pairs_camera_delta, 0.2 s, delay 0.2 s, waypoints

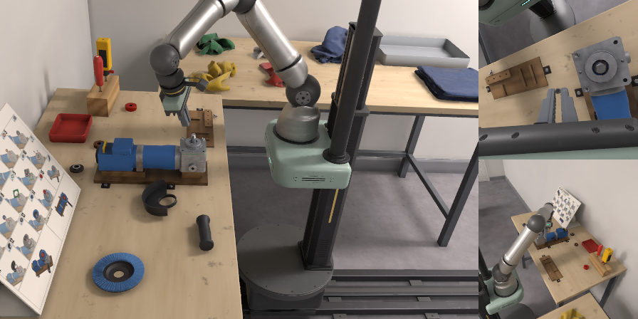R -155 -114 1419, 16 63 76, -17 77 -61, 8. Camera 847, 8 -83 -55

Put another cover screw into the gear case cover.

position x=-8 y=+45 z=-73 rotation rx=-15.3 ry=-2.4 rz=-23.1 grip=-3
